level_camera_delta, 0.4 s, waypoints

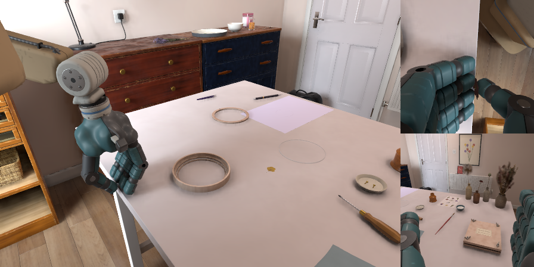R 319 126 -145, 63 7 77, 78 -3 -63, 156, tips 0 -96 181, 43 93 184, 14 93 184, -14 93 184, -43 93 184. L -208 397 521, 8 100 6, -78 10 -62, 1, tips 0 28 181, 43 1 180, 14 1 180, -14 1 180, -43 1 180. Camera 422, -2 47 88, 100 4 0

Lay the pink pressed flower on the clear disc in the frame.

R500500500500500500500 L501498501499500501499t500499500i500500500m500499499r500501500l500501500
